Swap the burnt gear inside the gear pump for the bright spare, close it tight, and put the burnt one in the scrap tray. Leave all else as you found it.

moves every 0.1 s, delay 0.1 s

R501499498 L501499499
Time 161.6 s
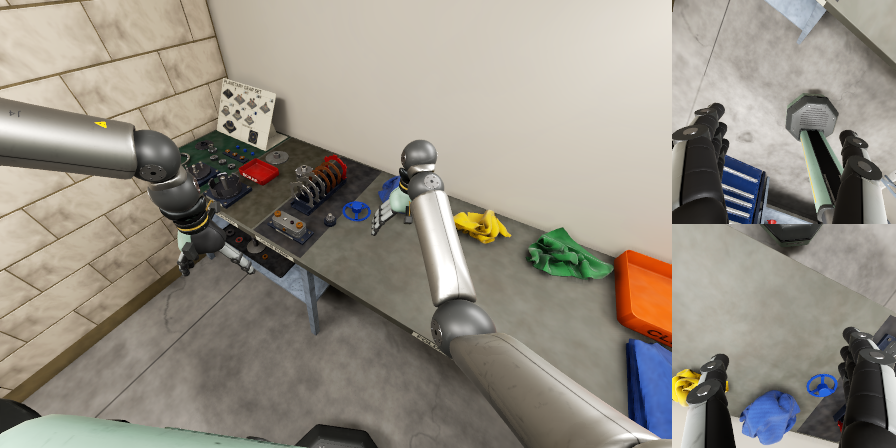C547 R546643377500600500401500511126t500425645i523574647m500574647r477574647e553614291 L429634337499600499599500488126t500576645i523426647m500426647r477426647e386517295 E506547

B501502499
B504506497
B508512493
B512519489
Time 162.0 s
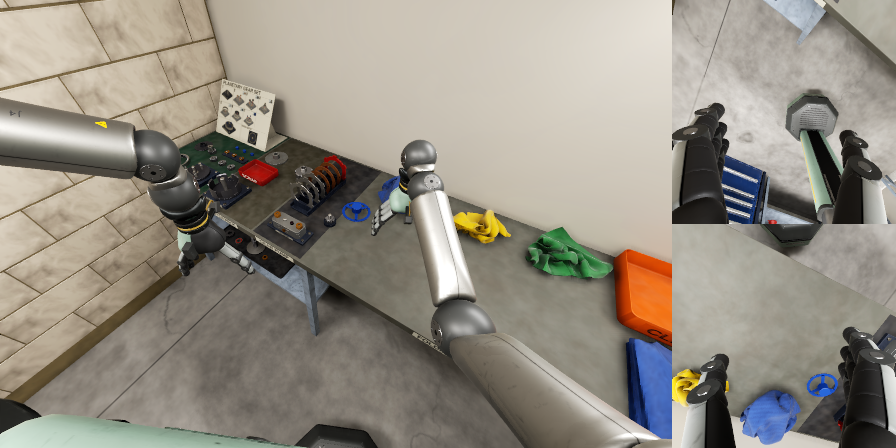C547 R545643377500600500401500511126t500425645i523574647m500574647r477574647e552614293 L429634338499600499599501488126t500576645i523426647m500426647r477426647e385517297 E506547

B515526486
B519532483
B523536480
B527541477
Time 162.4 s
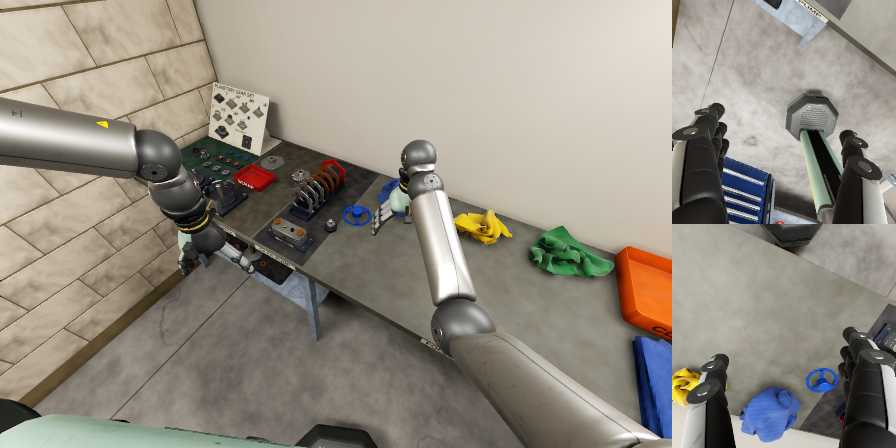C547 R546643377500600499401500511126t500425645i523574647m500574647r477574647e554614291 L429634338499600499599500488126t500576645i523426647m500426647r477426647e387517294 E506547

B529546474
B531549472
B534554469
B535555469
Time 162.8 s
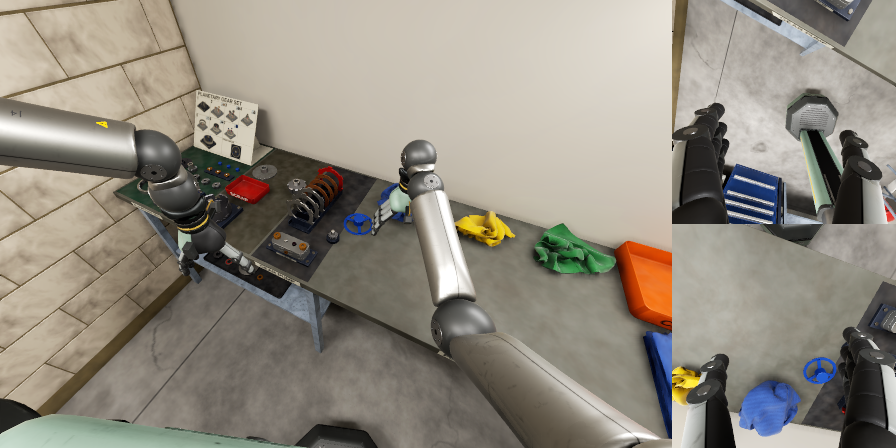C547 R546643377500600500401500511126t500425645i523574647m500574647r477574647e554614291 L429634338499600499599500488126t500576645i523426647m500426647r477426647e387517293 E506547

B538558467
B538559467
B539561466
L501499499 B539560466
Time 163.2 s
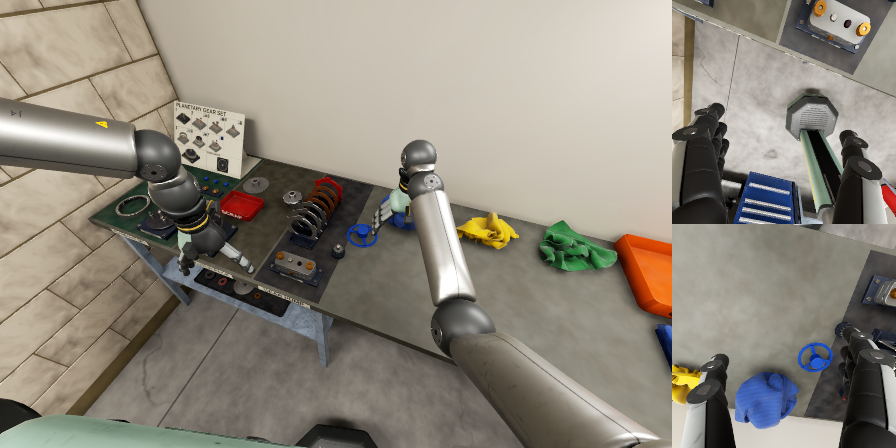C547 R546643377500600499401500511126t500425645i523574647m500574647r477574647e555614290 L429634338500600499599500488126t500576645i523426647m500426647r477426647e388517292 E506547

B540561465
B538559466
B537557468
B536555469
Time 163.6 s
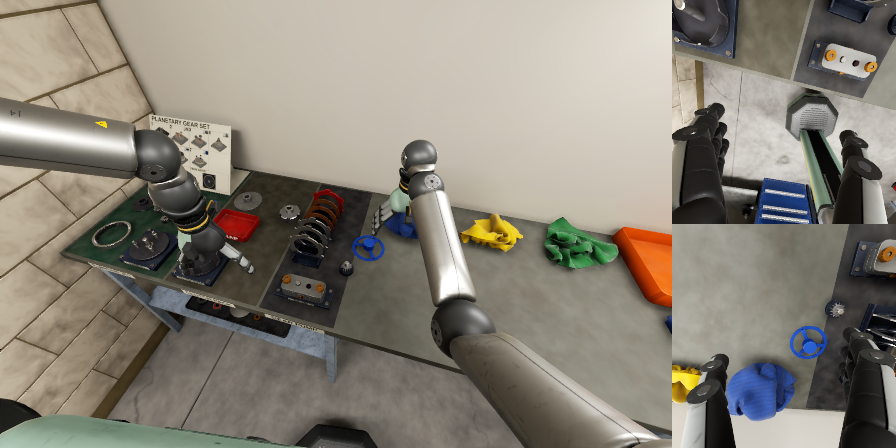C547 R546643377500600499401500511126t500425645i523574647m500574647r477574647e556614290 L429634337500600499599500488126t500576645i523426647m500426647r477426647e389517291 E506547

B533552471
B531550472
B528545474
B526541476
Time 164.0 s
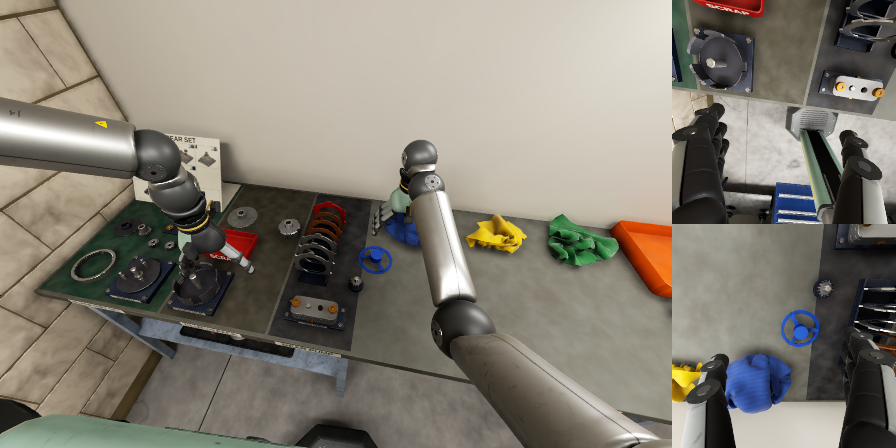C547 R546643376500600499401500511126t500425645i523574647m500574647r477574647e554614291 L430634337500600499599500488126t500576645i523426647m500426647r477426647e387517295 E506547

B523536480
B519529484
B516525486
B512519489
